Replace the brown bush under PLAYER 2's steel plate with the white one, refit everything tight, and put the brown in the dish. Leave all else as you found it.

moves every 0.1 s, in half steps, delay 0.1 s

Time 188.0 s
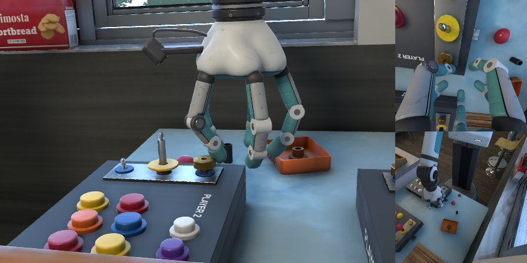C517 R512545376500600500585500552054t500469645i535489647m522530646r478530646l465488646e438410377

R467500466t500494502
R463500493t500491503
R470500520t500490503
R481500540t500493502
R498500546
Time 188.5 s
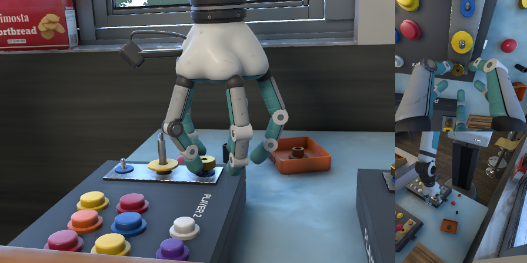C517 R505545373500600500585500552060t500459648i535489647m522530646r478530646l465488646e436407375

R515500543
R527500534t500506499
R522498518t500509498
Rt500508498
Rt500504499
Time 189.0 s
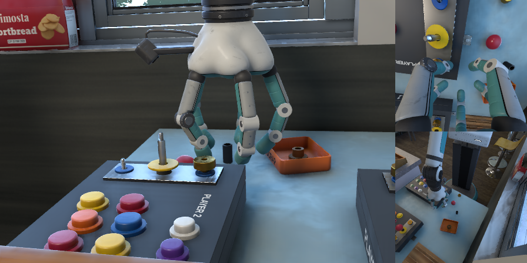C517 R509545382500600500585500552059t500462647i535489647m522530646r478530646l465488646e438409380

Rt500501499
R500498496t500499500
R509498483
R516498469
R509498459
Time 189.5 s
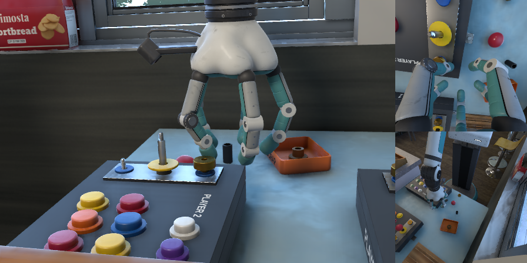C517 R510545380500600500585500552057t500465646i535489647m522530646r478530646l465488646e438410379

R496500454
R479500458
R465500469t500492502
R463500495t500491503
R472500522t500492502
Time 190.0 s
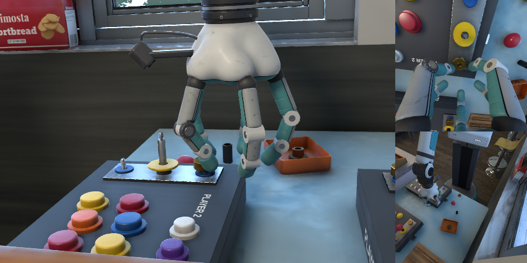C517 R508545371500600500585500552057t500465646i535489647m522530646r478530646l465488646e437409374

R485500539t500496501
R497500542
R515500539t500504500
R526498530t500507499
R530498504t500509498
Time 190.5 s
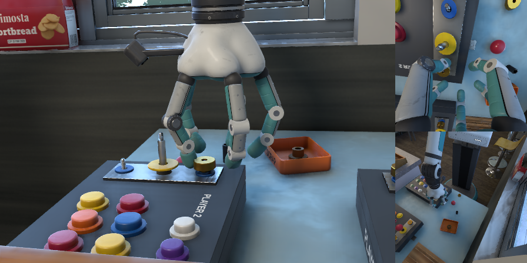C517 R507545380499600500585500552064t500454648i535489647m522530646r478530646l465488646e437408379

R526498476t500509498
R513498457
R498498454
R481500457
R467500466t500493502
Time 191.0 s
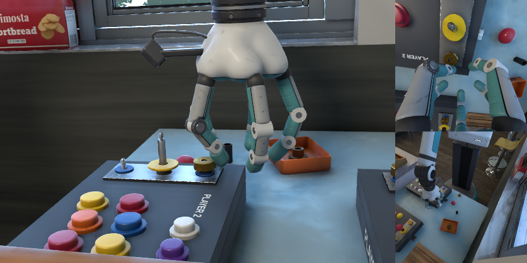C517 R511545374500600500585500552053t500470644i535489647m522530646r478530646l465488646e438410376

R463500493t500491503
R470500522t500491503
R483500539t500494501
R495500543t500499500
R502500528t500503499
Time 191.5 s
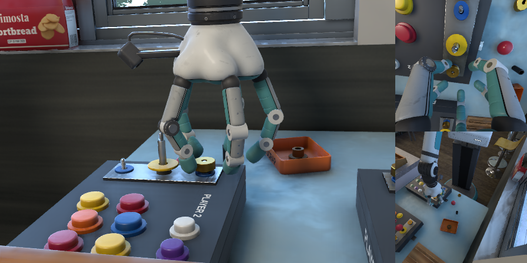C517 R505545376500600500585500552062t500456648i535489647m522530646r478530646l465488646e436407376

Rt500507499
Rt500508498
Rt500509498
Rt500509498
Rt500510498
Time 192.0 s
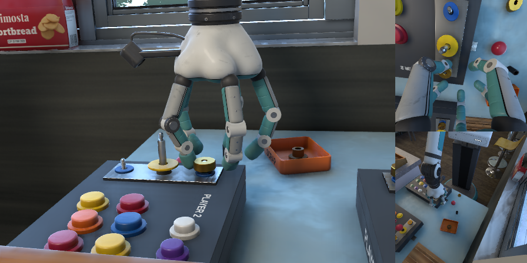C517 R505545378500600500585500552061t500458648i535489647m522530646r478530646l465488646e436407378

Rt500510497
R506496502t500510497
R512498505t500510497
R514498505
Rt500510497
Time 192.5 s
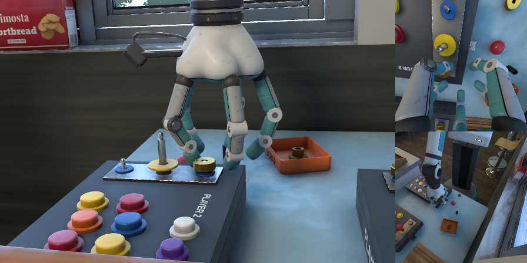C517 R506546380499600500586500552059t500462647i535489647m522530646r478530646l465488646e437408379

hold
Rt500508498
Rt500507498
hold
Rt500505498
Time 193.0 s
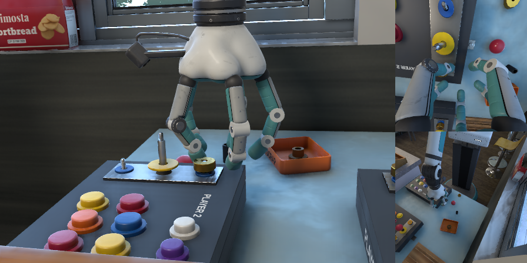C517 R506546380499600500586500552056t500466646i535489647m522530646r478530646l465488646e437408379

R510496497
R520496498t500504499
R520496498t500503499
hold
Rt500498500
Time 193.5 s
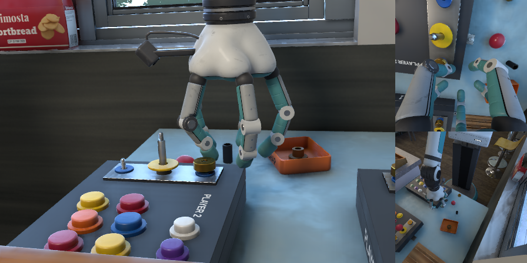C517 R510545380500600500586500552054t500468645i535489647m522530646r478530646l465488646e438410379

Rt500495501
hold
R498498498t500495502
R500498494t500495502
R507498481t500494502
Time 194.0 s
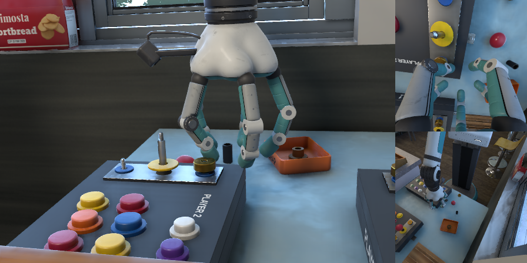C517 R510545380500600500585500552056t500466646i535489647m522530646r478530646l465488646e438410379

R512500471
R508500473t500493502
Rt500491502
hold
Rt500490502
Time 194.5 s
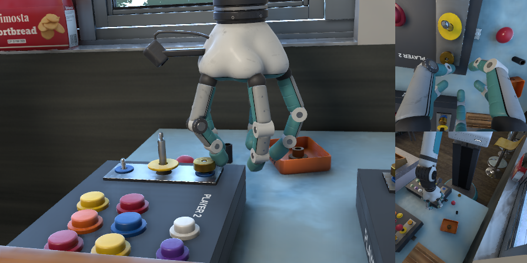C517 R512545376500600500585500552055t500467645i535489647m522530646r478530646l465488646e439411377

R494500494t500489503
R491500483t500488503
R488500475
R486502479t500486503
Rt500484504
Rt500483504
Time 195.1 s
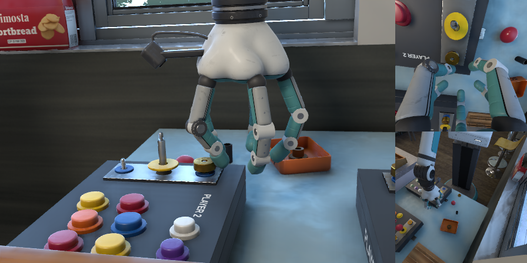C517 R512545374501600500585499552054t500469645i535489647m522530646r478530646l465488646e438410376

Rt500481505
R491502491t500480505
R499502486t500480504
R503502486t500485502
R489500483t500493501
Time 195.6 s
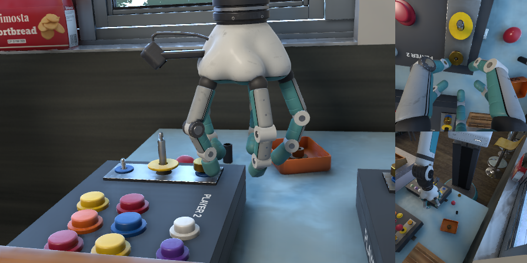C517 R512545372500600500585500552065t500452649i535489647m522530646r478530646l465488646e439411375

R471498484500504500500t500509498
R455498492500512500500t500514497
R452500502500520500500t500512498
R458500505500520500500
R466500505500516500500
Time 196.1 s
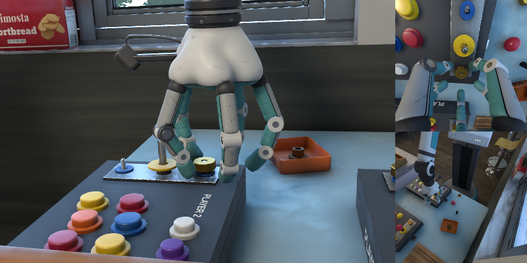C517 R503546370500600500590500543059t500462647i535489647m522530646r478530646l465488646e436407374

R480498502500510500500
hold
hold
Rt500501499r500501500l499500500
R498498498500496500500t500504499i496501500m498498500r502498500l502501500
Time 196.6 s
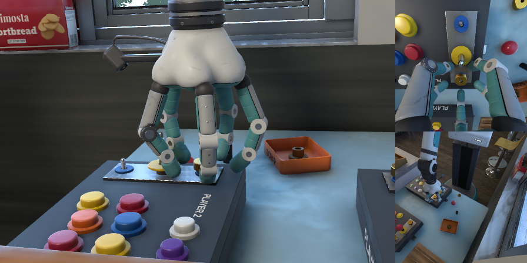C517 R500546371500600500593500538058t500463647i535489647m522530646r478530646l465488646e435405374

R498498498500492500500t500508500i493502500m496495500r504495500l506502500
R498498498500484500500t500510500i491503500m494492500r506492500l509503500
R498498498500476500500t500504500i495502500m497497500r504495500l509503500
R498500500500470500500t500504500i495502500m497496500r503496500l504501500
R498500500500470500500t500500501i499500500m500499500r500499500l499500500
